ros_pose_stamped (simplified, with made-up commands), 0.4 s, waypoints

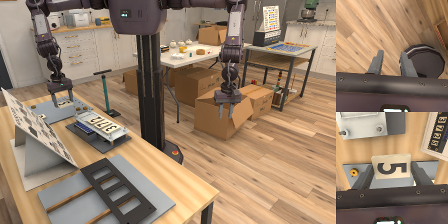R 395 -320 118, 0 0 -100, 88 -48 0, 74. L 360 517 117, 0 0 -100, 26 -97 0, 34. Base. Camera 1335 485 618, -86 -22 -46, -24 97 -1
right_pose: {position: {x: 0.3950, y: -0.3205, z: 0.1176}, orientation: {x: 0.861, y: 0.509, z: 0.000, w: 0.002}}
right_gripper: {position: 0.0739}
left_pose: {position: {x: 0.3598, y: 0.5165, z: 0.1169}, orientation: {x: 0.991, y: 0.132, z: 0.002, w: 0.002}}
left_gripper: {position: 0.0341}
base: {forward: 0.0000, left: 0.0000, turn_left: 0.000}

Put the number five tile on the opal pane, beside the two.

right_pose: {position: {x: 0.3910, y: -0.2124, z: 0.1107}, orientation: {x: 0.858, y: 0.513, z: 0.000, w: 0.001}}
right_gripper: {position: 0.0645}
left_pose: {position: {x: 0.3601, y: 0.5167, z: 0.1165}, orientation: {x: 0.991, y: 0.132, z: 0.001, w: 0.001}}
base: {forward: 0.0001, left: -0.0001, turn_left: 0.000}
